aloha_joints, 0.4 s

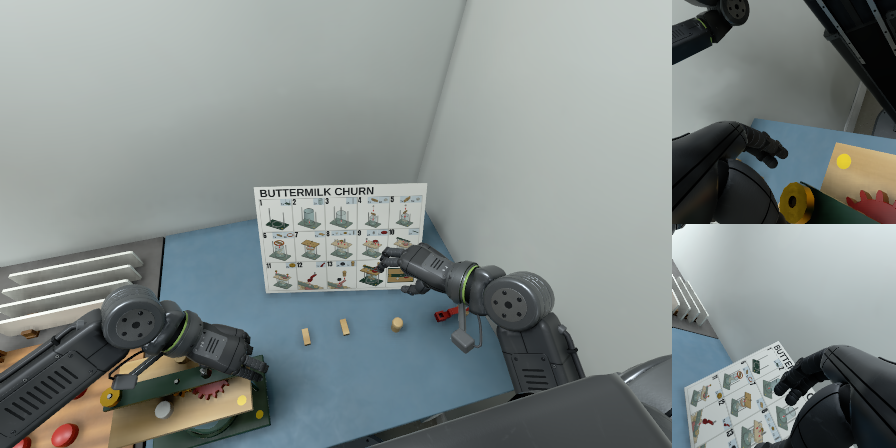R joints -27 12 15 140 54 -63 -36, 364 -189 308, 35 24 -91, 74 52 42, 42, tips 13 12 105, 20 67 106, 5 66 105, -8 34 55, -18 33 50. L joints 24 51 -54 122 81 -70 -71, 310 110 231, 11 -7 -99, 51 86 -1, 76, tips 13 5 105, 20 -84 106, 5 -83 105, -9 -34 55, -18 -33 50. Torso joints 926. Base. Camera 125 -18 809, 60 -15 -79, -25 -97 0
[0.425, 0.887, -0.940, 2.121, 1.406, -1.216, -1.244, 0.94, 0.013, 0.005, 0.105, 0.020, -0.084, 0.106, 0.005, -0.083, 0.105, -0.009, -0.034, 0.055, -0.018, -0.033, 0.050, -0.465, 0.208, 0.266, 2.451, 0.938, -1.099, -0.620, 0.52, 0.013, 0.012, 0.105, 0.020, 0.067, 0.106, 0.005, 0.066, 0.105, -0.008, 0.034, 0.055, -0.018, 0.033, 0.050, 0.926, 0.000, 0.000, 0.000]

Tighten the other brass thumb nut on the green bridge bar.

[0.506, 0.878, -1.019, 2.091, 1.466, -1.215, -1.211, 0.95, 0.013, 0.006, 0.105, 0.020, -0.084, 0.106, 0.005, -0.083, 0.105, -0.009, -0.034, 0.054, -0.018, -0.033, 0.050, -0.465, 0.208, 0.266, 2.451, 0.938, -1.100, -0.620, 0.52, 0.013, 0.012, 0.105, 0.020, 0.067, 0.106, 0.005, 0.066, 0.105, -0.008, 0.034, 0.055, -0.018, 0.033, 0.049, 0.926, 0.000, 0.000, 0.000]
